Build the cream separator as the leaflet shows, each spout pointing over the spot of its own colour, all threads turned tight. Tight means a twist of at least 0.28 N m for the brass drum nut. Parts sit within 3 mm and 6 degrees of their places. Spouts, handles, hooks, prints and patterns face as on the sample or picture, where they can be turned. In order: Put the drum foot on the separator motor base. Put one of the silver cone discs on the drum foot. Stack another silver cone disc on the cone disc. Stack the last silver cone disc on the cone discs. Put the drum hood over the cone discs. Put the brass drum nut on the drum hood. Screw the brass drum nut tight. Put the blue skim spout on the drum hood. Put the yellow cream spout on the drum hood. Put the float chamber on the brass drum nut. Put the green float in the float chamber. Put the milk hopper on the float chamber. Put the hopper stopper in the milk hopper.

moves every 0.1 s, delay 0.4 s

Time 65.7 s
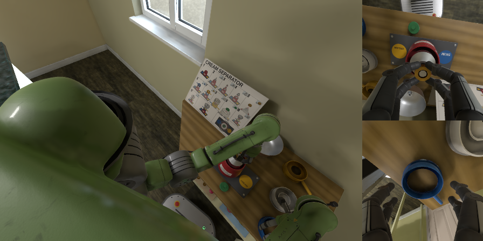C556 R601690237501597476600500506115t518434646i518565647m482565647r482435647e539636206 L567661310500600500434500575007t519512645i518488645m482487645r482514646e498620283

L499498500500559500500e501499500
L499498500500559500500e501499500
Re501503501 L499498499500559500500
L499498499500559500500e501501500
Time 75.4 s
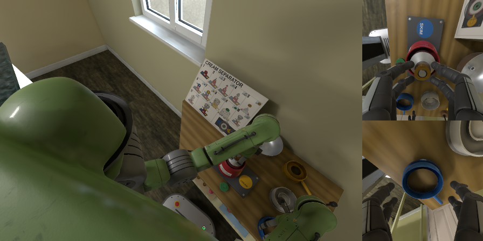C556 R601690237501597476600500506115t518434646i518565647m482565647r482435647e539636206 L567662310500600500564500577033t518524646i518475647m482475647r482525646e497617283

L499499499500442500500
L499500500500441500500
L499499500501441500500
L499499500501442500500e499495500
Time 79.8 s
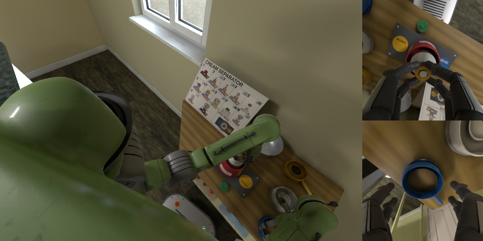C556 R601689238501597476600500506115t518434646i518565647m482565647r482435647e539636206 L567661310500600500409500542007t520511645i518488646m482488646r482516647e498619283

L498499501500488500500e501500500
L497498501
Lt493487493i500533482m500518489r500473485
hold
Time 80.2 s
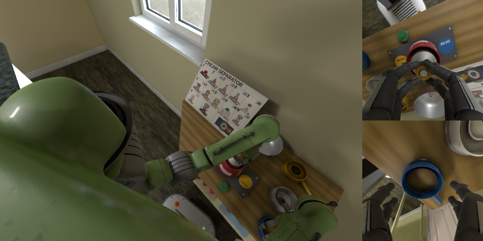C556 R601690238501597476600500506115t518434646i518565647m482565647r482435647e538636206 L567662310500600500479500598004t524507644i518486646m482493645r482514646e498621284

hold
L494495501t494485492i500533482m500518489r500476486
L493492502501498500500t494492495i500522489m500508495r500486492
Re501501501 L493488502t493508501i500503497m500489502r500504499e497489499
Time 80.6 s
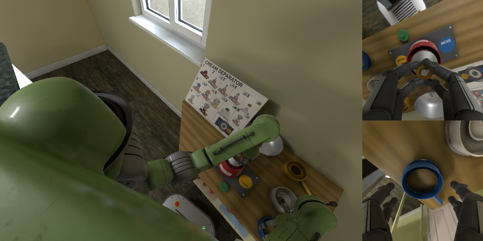C556 R601690238501597476600500506115t518434646i518565647m482565647r482435647e538636206 L568662310500600499470501595004t525507643i518486646m482499642r482508644e498621283

Re501502501 L493484502t493517503i500491500m500478504r500516502e499485500
Re501502501 L493485502t493518503i500489500m500477504r500518502e501486500
Re502503501 L495493500501495501500t493514501i500487501r500519503e501490500
L499498500500477501500t494504499i500494501m500493501r500519503
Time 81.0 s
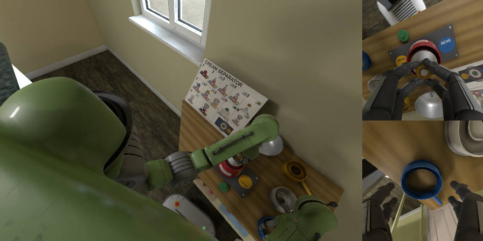C556 R600690237501597476600500506115t518434646i518565647m482565647r482435647e537636206 L566662309500600499470501596005t525507644i518486647m482498643r482508645e496621283

L501499500500457501500t495497498i500498500r500520503
L501499500500446500500t497495497i500503499m500504499r500508502
L499500500501447500500t499484496i500515495m500515495r500492498
L497504500501465500500t500474493i500526490m500526489r500479492
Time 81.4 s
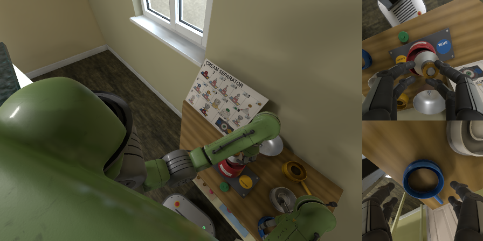C556 R601690238502597476600500506115t518434646i518565647m482565647r482435647e539637206 L566658310501600500468500595038t521531648i518477647m482477647r482514644e498618283

L497509499500486500500t500470491i500529486m500529486r500475488
L498509499t499480493i500517492m500517492r500487494
L499506500t499486496i500512496m500509498r500495500
Lt499491498i500506499m500503501r500501503
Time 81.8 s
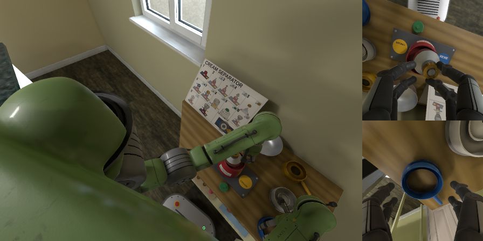C556 R601690237501597476600500506115t518434646i518565647m482565647r482435647e539638206 L566659310500600501413499548033t519532647i518483644m482483644r482510642e496613283

Lt499490497i500509498m500505499r500500502
Lt499482494i500519492m500516493r500491497
L499506499t499478492i500523489m500521489r500487494
L499506499500501500500t499477491i500525487m500522488r500485492
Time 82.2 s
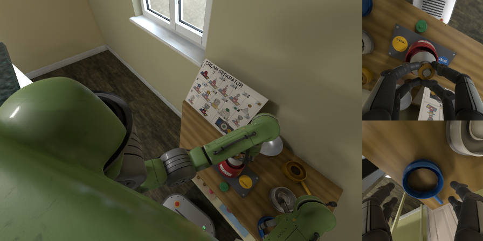C556 R601690238501597476600500506115t518434646i518565647m482565647r482435647e539638207 L567661311500600501410500544019t520524645i518489642m482491641r482502639e496614283

L499506499500505500500
L499506499500517501500i500526487
L499506500499531501500
L499505500499540501500
L499500501500540500500t498478491i500525487m500522488r500484492
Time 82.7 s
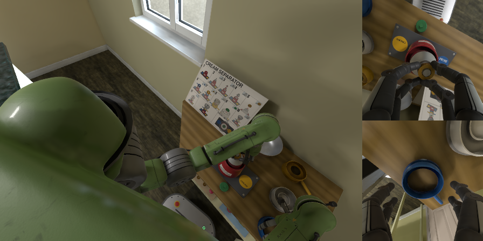C556 R601690238501597476600500506115t518434646i518565647m482565647r482435647e540638207 L567661311501600501411500545018t520523646i518488643m482492643r482501640e497614283

L497499501501526500500
L497499501501511500500t497484493i500530483
hold
hold
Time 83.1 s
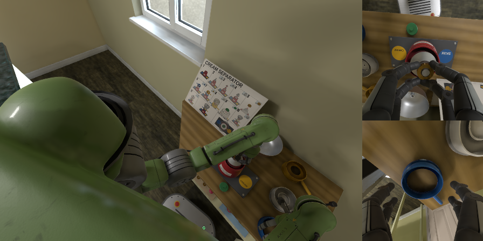C556 R601690238501597476600500506115t518434646i518565647m482565647r482435647e539638206 L567662310500600500437500578016t521519645i518487645m482492643r482502640e496616283

L496499501501518501500
L496499501501532501500
L496499501501527501500t496487494i500532481r500481489
hold
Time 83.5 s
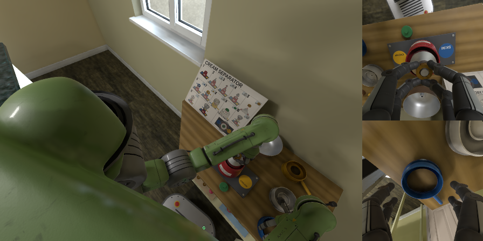C556 R601690238501597476600500506115t518434646i518565647m482565647r482435647e539638206 L567662310501600500449500586014t522516645i518486646m482492643r482503641e496617283

Lt496487493i500528485m500518489
hold
L496499502500505500500t496486493i500530484m500519489r500481489
L496499502500515501500i500531483m500520488r500480488e501506501
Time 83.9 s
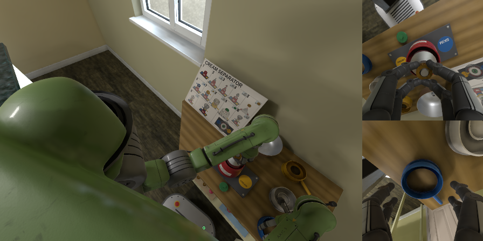C556 R600690238501597476600500506115t518434646i518565647m482565647r482435647e538638207 L567662310500600500476500597011t523513644i518486645m482495642r482502641e496618283

L496499502501523501500t495482491i500535480m500523486r500476486
Re500495500 L495499502501520501500m500523486r500475486e502506500
Re500494500 Lt494485492i500536479e500501500
hold
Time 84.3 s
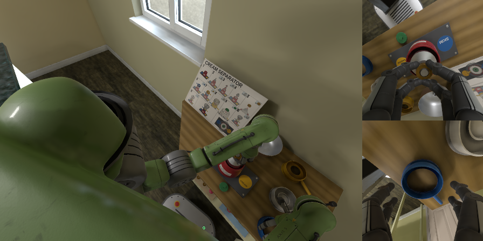C556 R600690238501597476600500506115t518434646i518565647m482565647r482435647e538637207 L567662310501600500479500598011t523512644i518486646m482496642r482503641e496618283

L495500502t494486491i500535480r500473484
R498499501 Lt496488493i500527487m500517490r500479489
R497505501 L495497502t498496498i500510497m500506497r500492497
R497512502 L495495502t500501500i500499500m500500499r500500501
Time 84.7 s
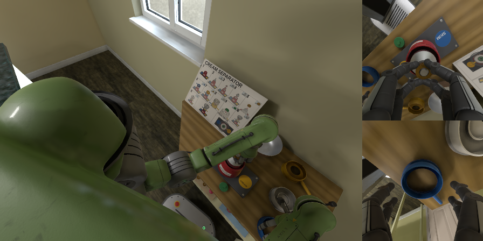C556 R600691238501597476600500506115t518434646i518565647m482565647r482435647e538637206 L567662310501600500498500600008t524509644i518485646m482497642r482504643e496620283

R497516501 L495492502t500502500m500500499r500501500
R498515500 L496488502t499502500i500499500m500498500r500502500
R498511499 L497486501t499503500i500499499m500498500r500502499
R498508499t500505500i500498500m500497500r500502500 L498488500t498507500i500495499m500491501r500507499
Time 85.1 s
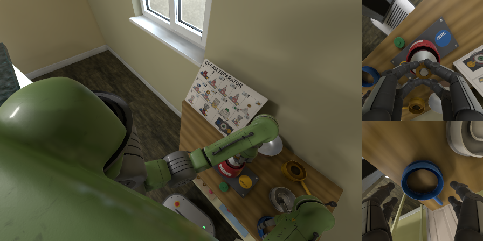C556 R600692238501597476600500506115t518434646i518565647m482565647r482435647e538637206 L567662310501600500499500600008t525509644i518485646m482497642r482504643e496620283

R499505500t500510500i500493500m500492500r500507500 L499493499t497513501i500490499m500484503r500516501
R500502500t500513500i500489500m500488500r500511500 Lt495511502i500492501m500484504r500516503
R500501500i500489499m500488500r500510499 Lt496506502i500497501m500488503r500511503
Rt500506500i500490499m500495500r500510499 Lt497501501
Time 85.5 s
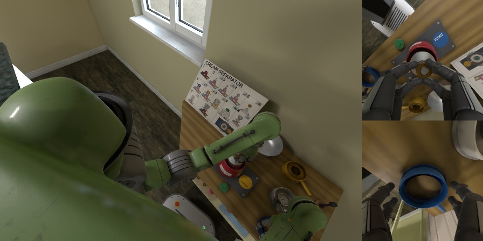C556 R600698238501597476600500506115t518434646i518565647m482565647r482435647e539639206 L566658310500600501500499600015t525513644i518482646m482494642r482508644e498618283

Rt500497501i500496501m500494501r500503501
Rt500505502i500486502m500483501r500514502 Lt499500500m500498500
Rt500513502i500475501m500473500r500524501 Lr500501500
Rt500516501i500476500m500474500r500528500
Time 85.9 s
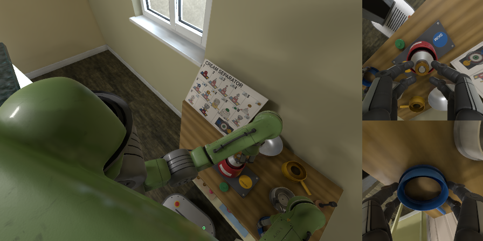C556 R600699238501597476600500506095t518445646i518556646m482556646r482444647e539639206 L566657310500600501500499600034t520524646i518475647m482478646r482523646e498617283

R499498500i500478500 L499499500
R499488503499497500500 L497493504500498500500
R500477506499493499500 L494488509500495500500
R500474512500487499500 L489491519500489499500
R498477516500482500500 L485498528500485499500
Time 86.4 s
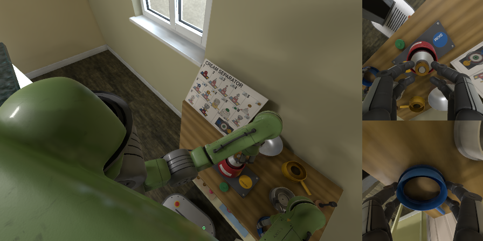C556 R600699238501597476600500506093t518444648i518553647m482553647r482444647e539639206 L566657310500600501500499600032t519524646i518476647m482476646r482524646e498617283

R498480519500480500500 L482502534500482500500
R498481519500480500500 L482503534500481500500t500498500i500503499m500502500r500498500
R497484519500480500500 L483504534501482500500t500499500i500504499
R497485518500480500500 L483505534501482500500t500493498i500511496m500510497r500489497
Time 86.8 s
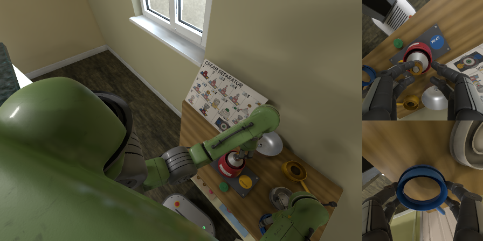C556 R600691241505597476598500519093t518444647i518553647m482553647r482444647e539638206 L563654316500600500490500599032t519524646i518476647m482476646r482524646e497615285

R497486518500480500500 L482505533501482500500t500497500i500502500m500503500r500497500
R497487517500479500500 L481506533500482500500t500495499i500507498m500507498r500492498
R496488517500479500500 L482506533500482500500t500501501i500497502m500498502r500503502
R496488517500480500500 L483505534501482500500t500497499i500505499m500505499r500494499
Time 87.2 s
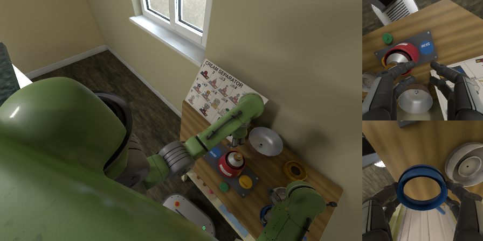C556 R600684249512597478589500546093t518444647i518553647m482553647r482444647e541636206 L557656330500600500465500594028t519523646i518478646m482477646r482523646e495615289

R496488517500480500500 L483505533501482500500t500502501i500496502m500497502r500504502
R496487517500480500500 L484506531501483500500r500503501
R495487516500480500500e502499502 L487509523501487500500m500496501e498498510
R494487516500480500500 L492512514501492500500r500502500
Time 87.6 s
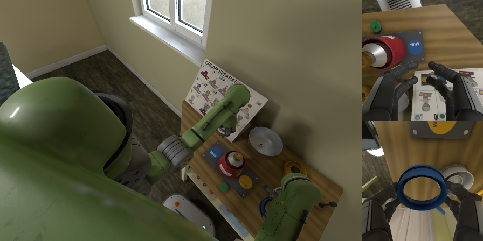C556 R599679257518597482571500570093t518444647i518553647m482553647r482444647e543634207 L550658344500600500442500581020t519519646i518483645m482482646r482518646e494615294

R494488516500480500500 L496508505
R494488516500480501500
R494488515501480501500
R494488515501480500500 L500499499
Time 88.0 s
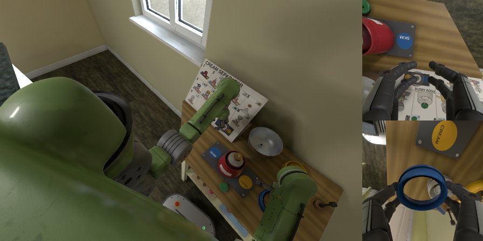C556 R598675263522597487552500586093t518444647i518553647m482553647r482444647e544633208 L545661355500600500427500568023t519520646i518481647m482481647r482520647e493614299

R493487515501479500500
R493487515500479500500
R493488515500480500500
R492488515500480500500
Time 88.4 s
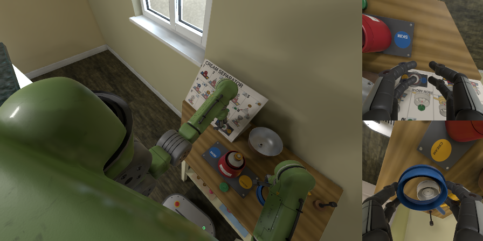C556 R596670270524597493525500597093t518444647i518553647m482553647r482444647e545632210 L544664356500600501425499566024t519520646i518480647m482480646r482520647e493615299

R492487515501480500500
R491487514501480500500
R491487514500480500500
R491488514500480500500
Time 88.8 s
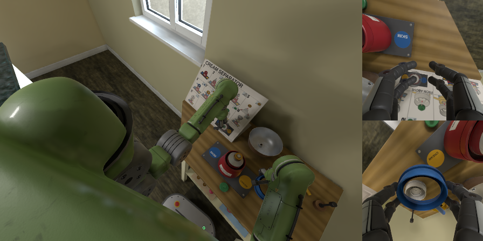C556 R593665278524597502493500600093t518444647i518553647m482553647r482444647e546631211 L544664356500600501425499566024t519520646i518480647m482480646r482520647e493615299

R491488514500480500500
R490488514500479500500
R490487513501479500500
R490488513501480500500
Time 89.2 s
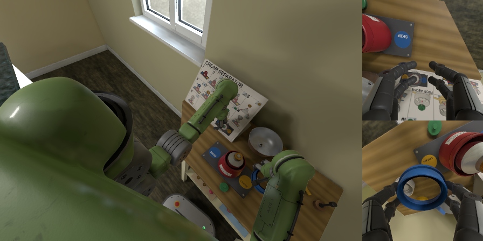C556 R590660283523597508468500595093t518444647i518553647m482553647r482444647e546629213 L544664356500600501425499566024t519520646i518480647m482480646r482520647e493615299

R489488513500480500500
R488488513500480500500
R488490513501480500500
R488493513501480500500
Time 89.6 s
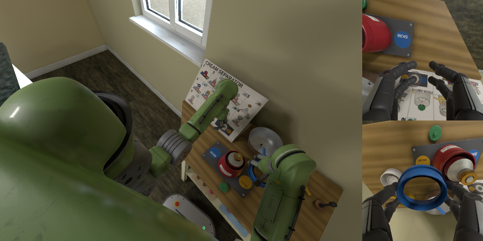C556 R586655290519597515439500579093t518444647i518553647m482553647r482444647e547627215 L544664356500600501425499566024t519520646i518480647m482480646r482520647e493615299

R488496513500479500500
R488497512500479500500
R487497512500480500500
R487497512501480500500
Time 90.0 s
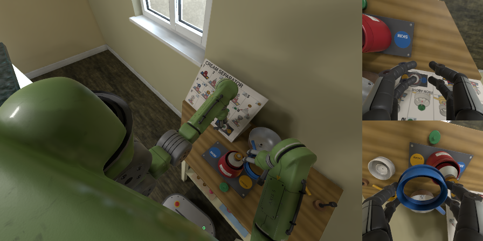C556 R582651295515597520421500561093t518444647i518553647m482553647r482444647e548625218 L544664356500600501425499566024t519520646i518480647m482480646r482520647e493615299

R487498512501480500500
R486498511500480500500
R486498512500480500500
R486498512500480500500
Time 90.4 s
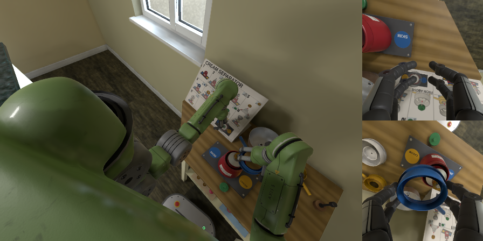C556 R576650302508597523405500532093t518444647i518553647m482553647r482444647e549623221 L544664356500600501425499566024t519520646i518480647m482480646r482520647e493615299

R487504510501483500500
R490508507501487500500
R494507503500492500500
R498502500
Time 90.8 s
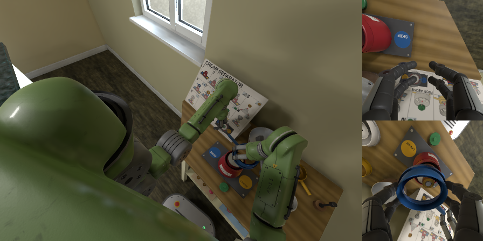C556 R570650307501597524400500504093t518444647i518553647m482553647r482444647e550622224 L544664356500600501425499566024t519520646i518480647m482480646r482520647e493615299

hold
hold
hold
hold
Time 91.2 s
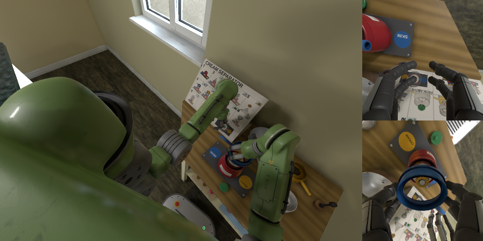C556 R567652310497597524401500488093t518444647i518553647m482553647r482444647e550622226 L544664356500600501425499566024t519520646i518480647m482480646r482520647e493615299

Ri501477500m501475499r501528500 L500499498
R500499498
hold
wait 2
R500504498
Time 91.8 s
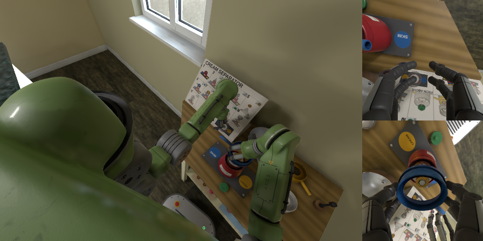C556 R567652310497597524401500488093t518444647i518553647m482553647r482444647e550622226 L544664356500600501425499566024t519520646i518480647m482480646r482520647e493615299

R500509497500501500500
R499515497
R499519498
R499522499
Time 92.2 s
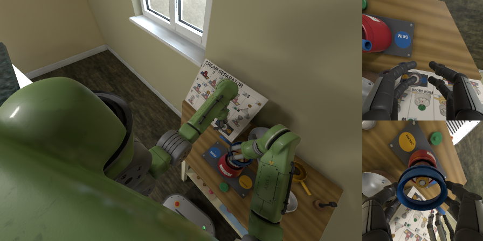C556 R567652309497597524401500488093t518444647i518553647m482553647r482444647e550622226 L544664356500600501425499566024t519520646i518480647m482480646r482520647e493615299

R500522499
R500522499
R499521498
R499516498
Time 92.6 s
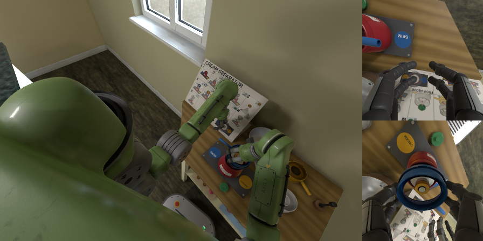C556 R567659309498597524401500489093t518444647i518553647m482553647r482444647e549625224 L544663356500600501425499566024t519520646i518480647m482480646r482520647e493615299

R499510499
R500506499
R500505499
R500503499
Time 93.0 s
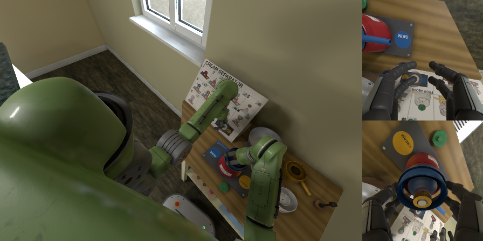C556 R567667309498597524401500489093t518444647i518553647m482553647r482444647e549629222 L544664356500600501425499566024t519520646i518480647m482480646r482520647e493615299

hold
hold
hold
R499501498t500507501i501489501m500487501r501515501
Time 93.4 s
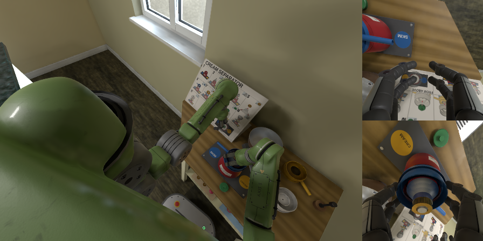C556 R567671309498597525401500489093t518444648i518553647m482553647r482444647e549630221 L544664356500600501425499566024t519520646i518480647m482480646r482520647e493615299

Rt501500500i500500501m500500501r500500501
Rt500499500i500501500m500501500r500499500
R500500498t500499500i500501500m500501500r500499500
R500499498t500498500i500502500m500502500r500499500
Rt500497500i500502500m500502500r500498500
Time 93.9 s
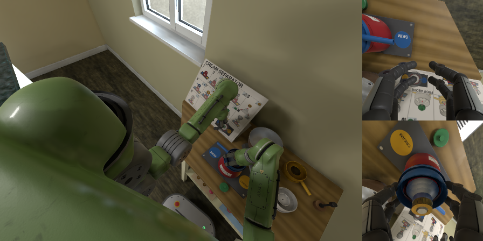C556 R567671309498597525401500489094t518444648i518554648m482554647r482444647e549630221 L544664356500600501425499566024t519520646i518480647m482480646r482520647e493615299

R500498499t500493500i500508500m500509500r500492500
R500496499t500494499i500507499
R500492499i500506499m500506499r500496499
R500488499r500500499
R503479500500501500500
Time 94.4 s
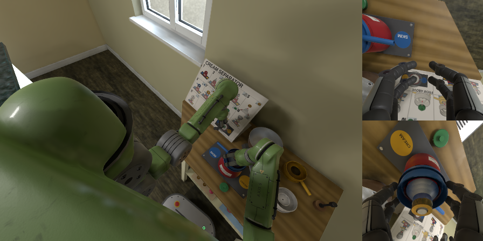C556 R567671309497597524401500489099t519441647i518556648m482557647r482441647e549630221 L544664356500600501425499566024t519520646i518480647m482480646r482520647e493615299

R509471499499503500500
R521466498499505500500i500501500
R533468497499507500500
R545479496498510500500
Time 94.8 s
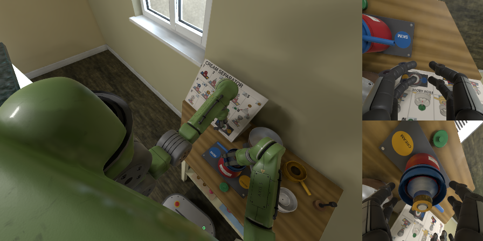C556 R567669309498597524401500489112t519435647i518563647m482564647r482435647e549629222 L544664356500600501425499566024t519520646i518480647m482480646r482520647e493615299

R552492496497512500500
R555507496497513500500
R554516496498513500500
R554522495498512499500
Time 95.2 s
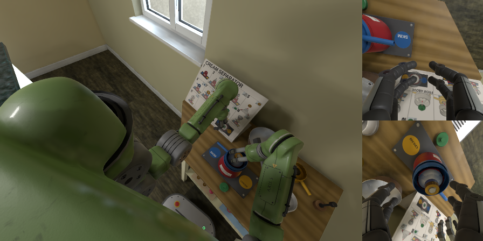C556 R573658308499597524400500494113t519435646i518564647m482564646r482435646e551624226 L544664356500600501425499566024t519520646i518480647m482480646r482520647e493615299

R554523495498512499500
R553524496498512499500
R553524496498513500500
R553524496498513500500
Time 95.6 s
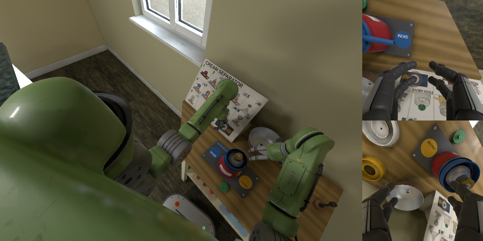C556 R594656307501598520401499510113t519435646i518564647m482564646r482435646e558623232 L544664356500600501425499566024t519520646i518480647m482480646r482520647e493615299

R553524496498512500500
R553525496498512500500
R552525496499512499500
R547527497499511499500
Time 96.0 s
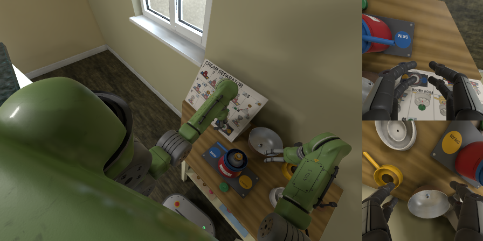C556 R619667305504599516404499529113t519435646i518564647m482564646r482435646e568623237 L544663356500600501425499566024t519520646i518480647m482480646r482520647e493615299

R540530497499510499500
R527529498500507499500
R514524499500504499500
R504514500
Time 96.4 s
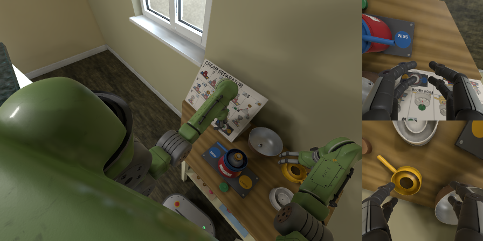C556 R638676303505599512410499543113t519435646i518564647m482564646r482435646e581621243 L544663356500600501425499566024t519520646i518480647m482480646r482520647e493615299

hold
hold
hold
hold
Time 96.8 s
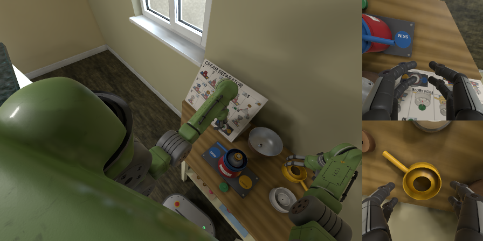C556 R653689302506599510416500554113t519435646i518564647m482564646r482435646e590617247 L544663356500600501425499566024t519520646i518480647m482480646r482520647e492615299

hold
hold
hold
R498499500
